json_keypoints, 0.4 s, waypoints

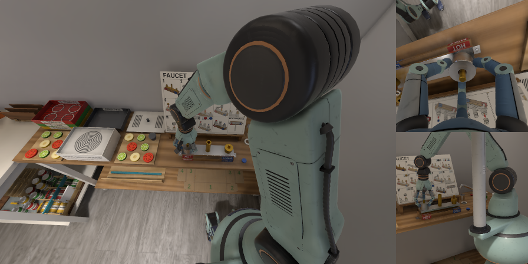R 373 214 88, 0 0 -100, 83 56 0, 46, tips 0 -31 146, 27 16 146, -26 15 146. Base. Camera 43 202 689, 56 -7 -82, -12 -99 0
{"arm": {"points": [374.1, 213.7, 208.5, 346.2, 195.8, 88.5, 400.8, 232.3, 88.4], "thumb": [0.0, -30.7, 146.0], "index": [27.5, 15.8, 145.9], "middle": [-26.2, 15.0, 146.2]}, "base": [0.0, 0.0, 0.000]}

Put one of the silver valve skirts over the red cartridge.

{"arm": {"points": [373.4, 213.4, 207.0, 344.8, 195.0, 87.0, 401.1, 232.7, 87.0], "thumb": [0.0, -32.9, 146.0], "index": [29.7, 16.5, 146.0], "middle": [-28.4, 15.7, 146.3]}, "base": [-0.1, -0.1, 0.000]}
